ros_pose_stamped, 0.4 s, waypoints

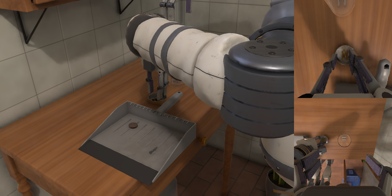R 470 -291 258, 0 0 -100, 0 -100 0, 120. L 474 -148 42, 12 -10 -99, -99 -1 -12, 34. Camera -41 544 479, 55 -69 -47, -80 -60 -6
right_pose: {position: {x: 0.4697, y: -0.2914, z: 0.2577}, orientation: {x: 1.000, y: 0.000, z: 0.000, w: 0.000}}
right_gripper: {position: 0.1199}
left_pose: {position: {x: 0.4740, y: -0.1478, z: 0.0423}, orientation: {x: -0.705, y: 0.705, z: -0.077, w: 0.007}}
left_gripper: {position: 0.0337}

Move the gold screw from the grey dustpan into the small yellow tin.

right_pose: {position: {x: 0.4695, y: -0.2913, z: 0.2579}, orientation: {x: 1.000, y: 0.000, z: 0.001, w: 0.000}}
left_pose: {position: {x: 0.4546, y: -0.1480, z: 0.1044}, orientation: {x: -0.705, y: 0.705, z: -0.076, w: 0.007}}
left_gripper: {position: 0.0779}
